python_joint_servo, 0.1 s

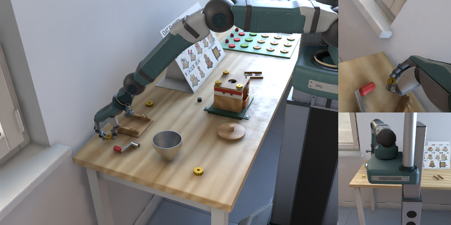R joints 72 78 59 6 0, 294 -687 36, 0 0 -100, 30 -95 0, 17, tips 15 30 125, 21 62 126, 4 61 126. Torso joints 756. Base. Camera 1195 15 849, -75 -38 -54, -42 91 -5
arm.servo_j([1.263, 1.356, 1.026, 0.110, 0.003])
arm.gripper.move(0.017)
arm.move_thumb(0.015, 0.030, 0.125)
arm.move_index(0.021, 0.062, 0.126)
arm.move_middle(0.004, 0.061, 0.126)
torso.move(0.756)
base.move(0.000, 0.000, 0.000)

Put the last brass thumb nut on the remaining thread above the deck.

arm.servo_j([1.224, 1.207, 1.280, 0.005, -0.001])
arm.gripper.move(0.002)
arm.move_thumb(0.016, 0.042, 0.121)
arm.move_index(0.021, 0.053, 0.123)
arm.move_middle(0.005, 0.057, 0.124)
